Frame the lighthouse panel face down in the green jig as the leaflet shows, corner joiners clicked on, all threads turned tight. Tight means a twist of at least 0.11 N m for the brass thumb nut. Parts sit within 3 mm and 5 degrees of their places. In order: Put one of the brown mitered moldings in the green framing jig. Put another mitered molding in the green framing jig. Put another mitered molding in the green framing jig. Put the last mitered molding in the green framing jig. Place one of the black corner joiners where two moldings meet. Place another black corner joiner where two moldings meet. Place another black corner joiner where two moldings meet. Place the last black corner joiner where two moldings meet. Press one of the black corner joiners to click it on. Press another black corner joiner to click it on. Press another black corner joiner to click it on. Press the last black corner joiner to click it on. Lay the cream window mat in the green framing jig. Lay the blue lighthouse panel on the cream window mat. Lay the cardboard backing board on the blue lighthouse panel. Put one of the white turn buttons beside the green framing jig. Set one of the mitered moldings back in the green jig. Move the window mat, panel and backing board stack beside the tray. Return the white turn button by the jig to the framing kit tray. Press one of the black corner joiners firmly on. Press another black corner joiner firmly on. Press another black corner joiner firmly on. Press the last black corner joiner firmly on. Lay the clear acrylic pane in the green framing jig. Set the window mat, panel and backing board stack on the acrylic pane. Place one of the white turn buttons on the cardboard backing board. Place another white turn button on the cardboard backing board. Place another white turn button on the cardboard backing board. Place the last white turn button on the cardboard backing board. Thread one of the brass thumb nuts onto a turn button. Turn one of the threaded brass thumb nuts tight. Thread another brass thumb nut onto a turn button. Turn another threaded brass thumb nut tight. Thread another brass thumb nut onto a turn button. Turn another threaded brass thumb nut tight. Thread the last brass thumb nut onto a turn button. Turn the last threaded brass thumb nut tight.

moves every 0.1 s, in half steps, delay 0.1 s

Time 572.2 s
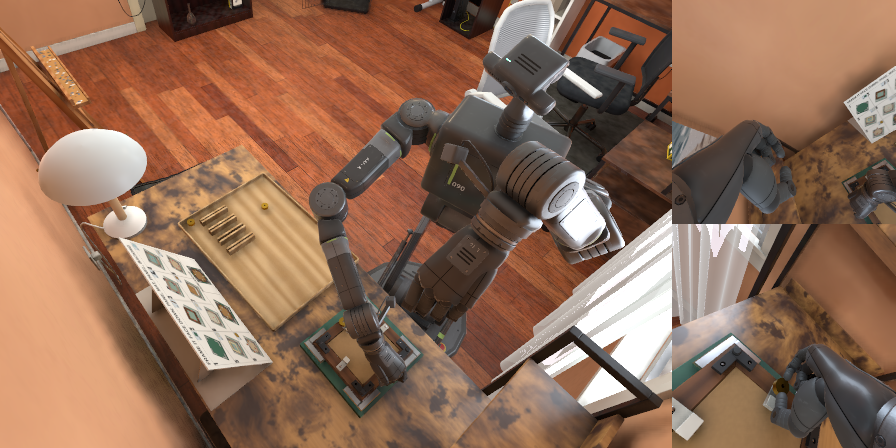C554 R553776328500600501571501430010t517529607i518563608m506544569r490541561l479540556e510708413 L541634312500600500575500566006t517468606i518438608m506457574r490459566l478461559e615636348

R505500504500570500500
R505500504498572499500e503532518
R505502504498578499500
R503502503500590500500
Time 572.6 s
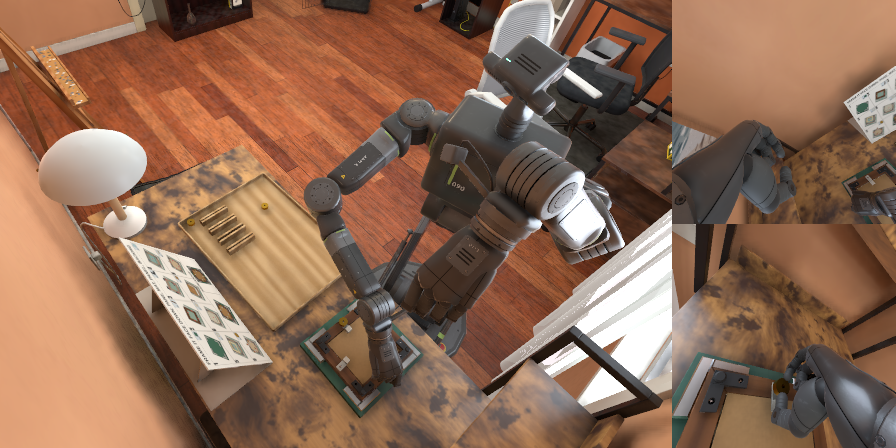C554 R553776328500600501524501403010t517529607i518564608m506544569r490541561l479540556e508711417 L540634312500600500575500566006t517468606i518438608m506457574r490459566l478461559e616636347

R504500501500602500500
R504500501499610502500e556546469
R504500501499614502500
R504502501499616502500
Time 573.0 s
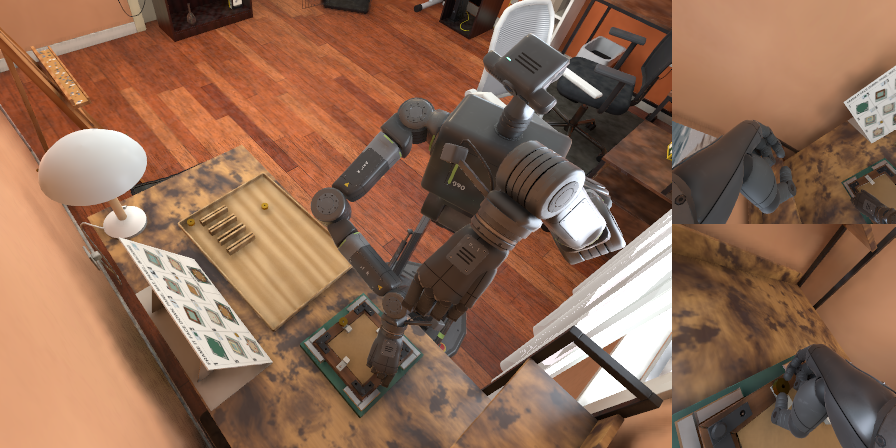C554 R553776329500600500456501410010t516529606i518563608m506544569r490541561l479540556e518720413 L541634312500600500575500566006t517468606i518438608m506457574r490459566l478461559e615636348

R504500501500610500500t501502499i500497499e590524449
R504500501502574501500t501501500i500499500
R503498500500524503500t500499500i500501500
R501498498500462503500t500498500
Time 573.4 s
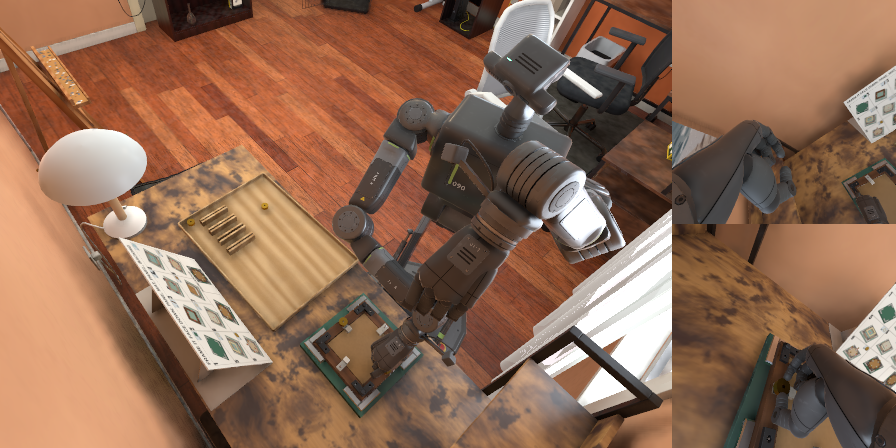C554 R553776329501600500413501450009t516529606i518564608m506544569r490541561l479540556e529723407 L541634312500600500575500566006t517468606i518438608m506457574r490459566l478461559e615636348

R500498500500416500500t500497501i500502500
R497498500500392500500t500497500i500502500e414470547
R499496502499386502500t500497500i500503500
R500494500497386500500i500503500m500500502r500500502l500500501
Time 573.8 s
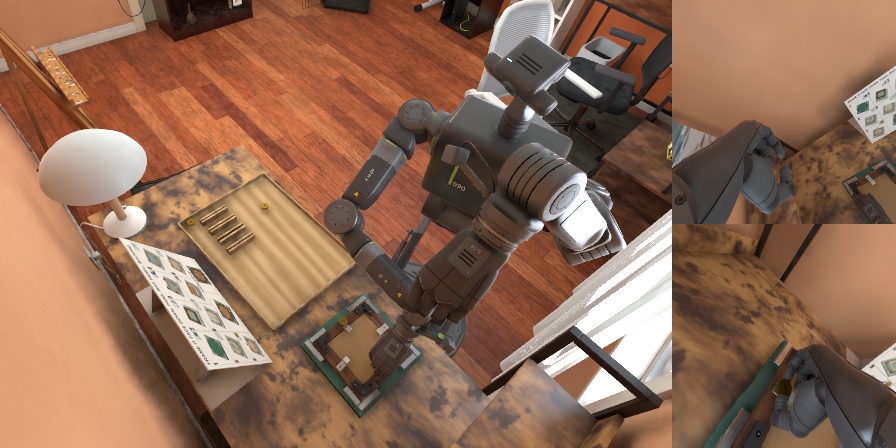C554 R553777328500600501443501418014t516526607i518566608m506544569r490541561l479540556e519720412 L541634312500600500575500566006t517468606i518438608m506457574r490459566l478461559e615636347

R503496500498390499500i499502500m500500504l500500502e445448524
R501496498498404499500m500500504r500499503e461438506
R498494499498418499500t501500500m500500503r500500502l500500502
R498494499498428499500r500500502
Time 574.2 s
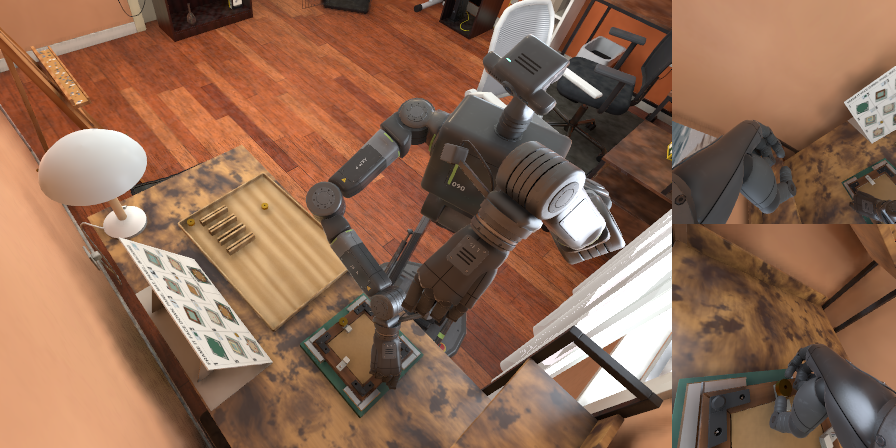C554 R553777328499600501520501402017t516524607i517569608m506543573r490540564l479540558e508708416 L541634312500600500575500566006t517468606i518438608m506457574r490459566l478461559e616636347

R498496499498432499500l500500501
R501496498498434499500l500499501
R501496498498434499500
R503498500500430500500t500504500i500496500r500500501
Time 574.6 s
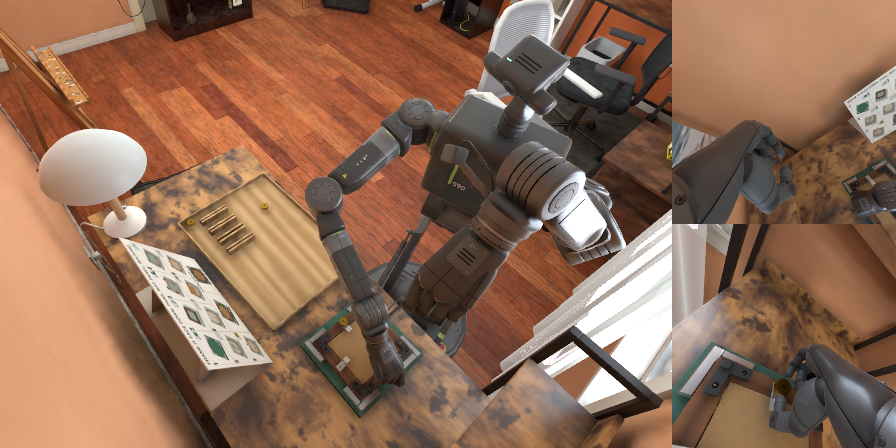C554 R553776328499600500562501422017t517524607i517569608m506543574r490540565l479539559e509707414 L541634312500600500575500566006t517468606i518438608m506457574r490459566l478461559e616636347

R503498500500420500500t500505500i500495500e552532465
R506498500500412500500i501495500
R506500502498434499500t500503500i501495500
Rt500498499i500498499
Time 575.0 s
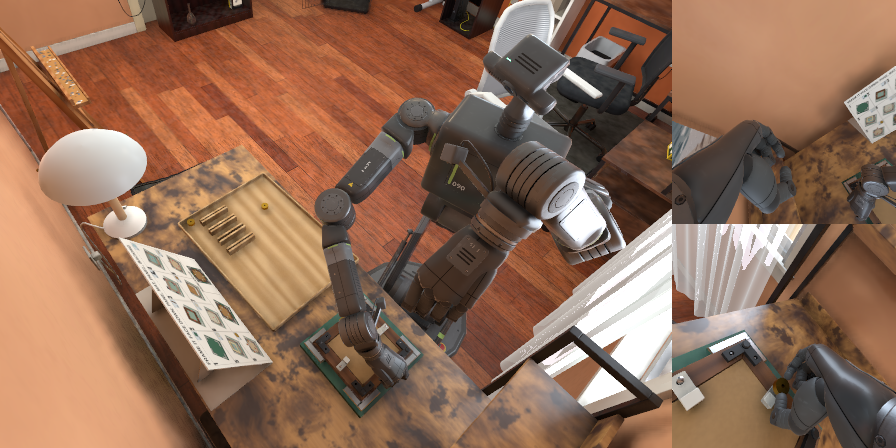C554 R553776327500600500594500465011t517528607i518564608m506543574r490540566l478539560e519711406 L541634312500600500575500566006t517468606i518438608m506457574r490459566l478461559e616636347

R502502501499492502500t500502498i501497498m500500499r500500498l501501499
Rm500500498r500500497l501501498
R500500503t500504499i500496499m500500497
Ri500496499m500500497r500500498l500500498
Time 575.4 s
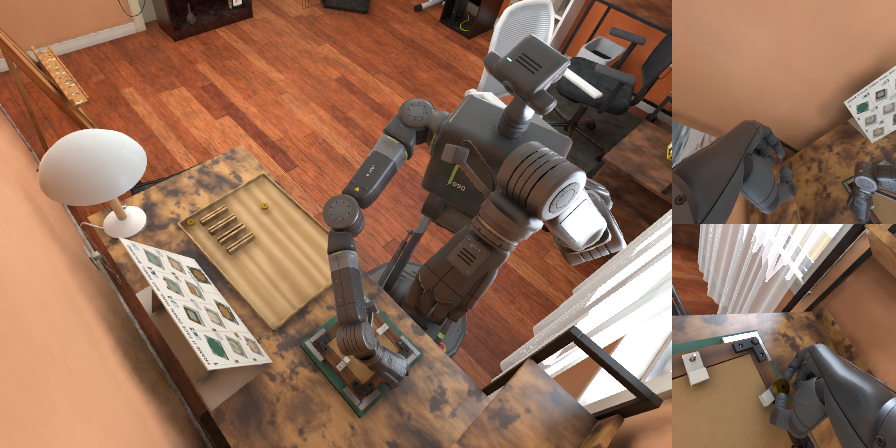C554 R553776327500600500596500473010t518528606i518564607m506543572r490541564l479540558e520711405 L541634312500600500575500566006t517468606i518438608m506457574r490459566l478461559e616636347

hold
R502500501500514500500r499500498
R500500503502548501500l500500499
R500500503502576501500
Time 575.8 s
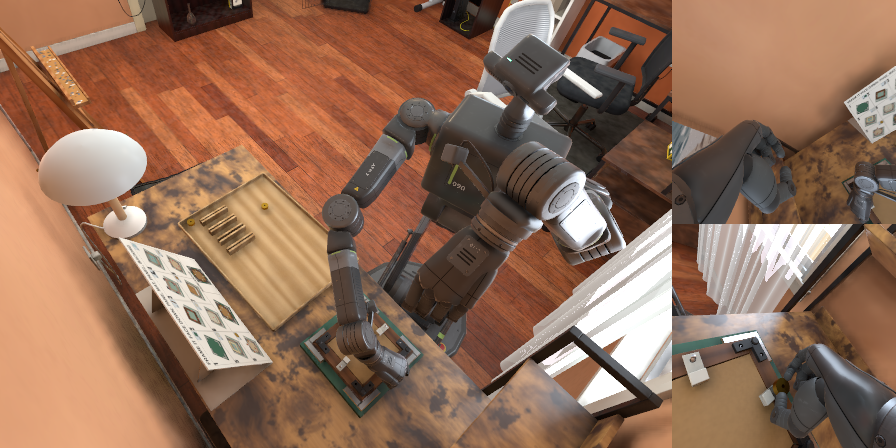C554 R553776327500600500594500466010t518529606i518564608m506543570r490540562l479539556e517711408 L541634312500600500575500566006t517468606i518438608m506457574r490459566l478461559e616636347

R500500503500584500500
R500500503498578499500
R502500504498574499500
R503500503498574499500
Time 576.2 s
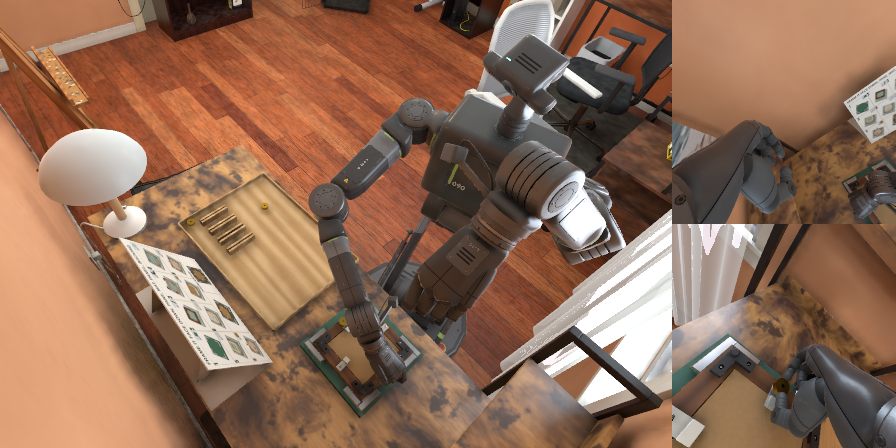C554 R553776328500600501563501423009t517529606i518564608m506543570r490540562l479540556e509709415 L541634312500600500575500566006t517468606i518438608m506457574r490459566l478461559e616636347

R503500503500572500500
R505500504500572500500
R505500504500580500500
R503500503499594502500
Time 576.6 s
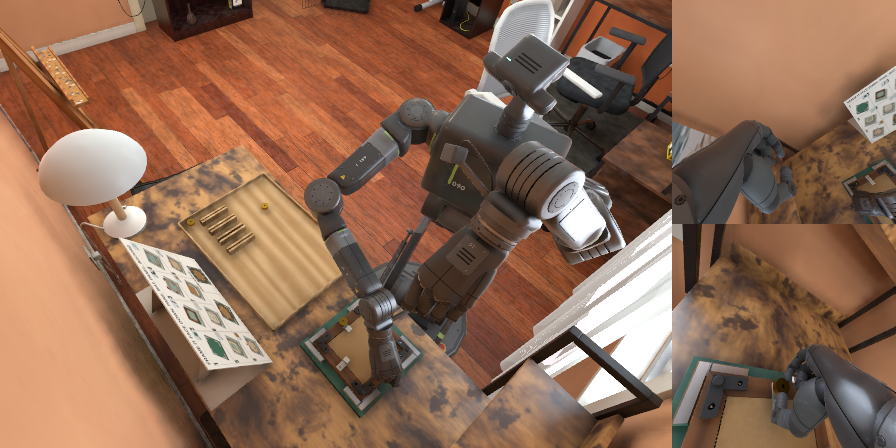C554 R553776328500600501518501402009t517529606i518564608m506543570r490540562l479540556e509712417 L541634312500600500575500566006t517468606i518438608m506457574r490459566l478461559e615636347

R504500501499604502500
R504500501499612502500
R504500501497616500500
R503500500499616502500e589530447
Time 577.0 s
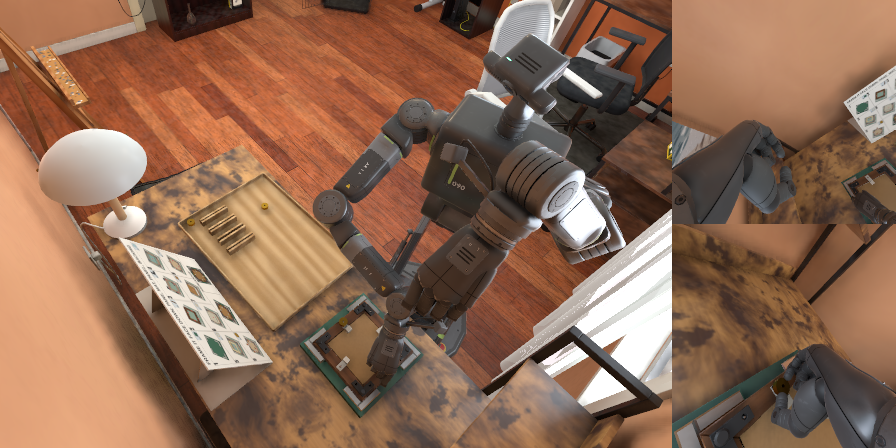C554 R553776329501600501449501414009t517529606i518564608m506543570r490540562l479540556e520722413 L541634312500600500575500566006t517468606i518438608m506457574r490459566l478461559e615636347

R506500500500594500500t501501499i501497499
R504498498500554503500t501500500i500499500
R501498498500500503500t500499500i500501500
R500498500499442502500t500498500i500502500
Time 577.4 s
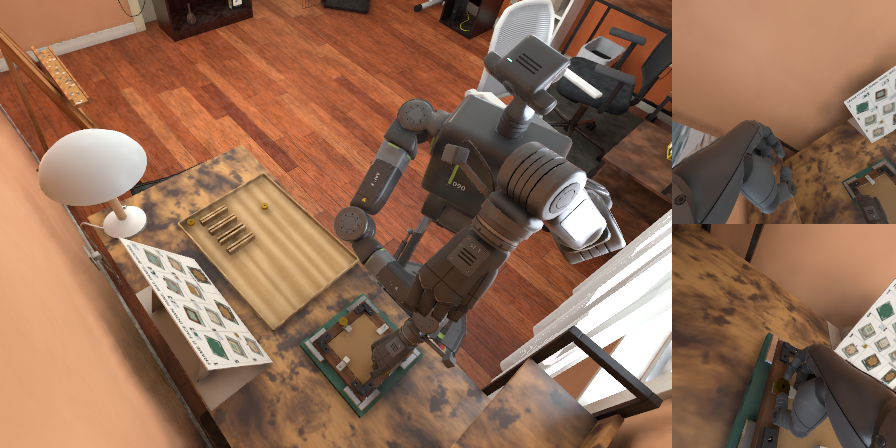C554 R553776329500600500413500451010t516529606i518564608m506543570r490540562l479540556e529724407 L541634312500600500575500566006t517468606i518438608m506457574r490459566l478461559e615636348

R500498500500404500500t500497501i500502500e421476542
R499496502500388500500t500496501i500503500
R500494500498386499500t500498500i499503500
R500496500497386500500m500500502r500500502l500500502e436454534
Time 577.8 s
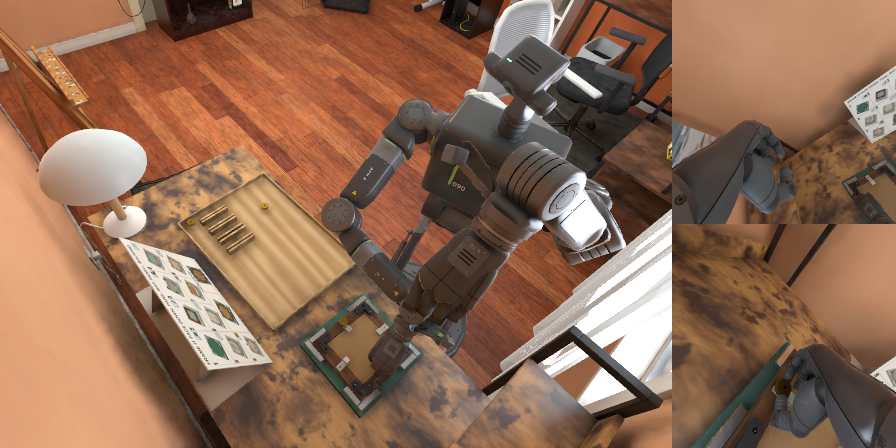C554 R553777328500600501450501414014t516526607i518567608m506543570r490540562l479540556e518720413 L541634312500600500575500566006t517468606i518438608m506457574r490459566l478461559e615636347

R503496500498396499500m500500503e450440515
R501494498498410499500t501500500m500500503r500500502
R501494498497422497500m500500502r500500502l500500502
R500494497497428497500r500500502
